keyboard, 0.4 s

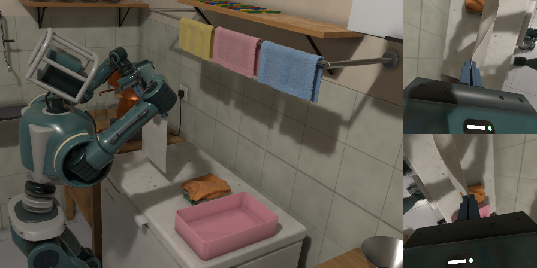R -106 581 1558, 37 90 22, 76 -43 48, 2. L -214 582 1736, 52 85 -9, -77 43 -48, 2. Base. Camera 927, 3 39 92, 100 -8 0

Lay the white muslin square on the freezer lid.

R> a16 f15 s12 k2 j3 x1 L> a18 f15 s10 k2 j3 x1
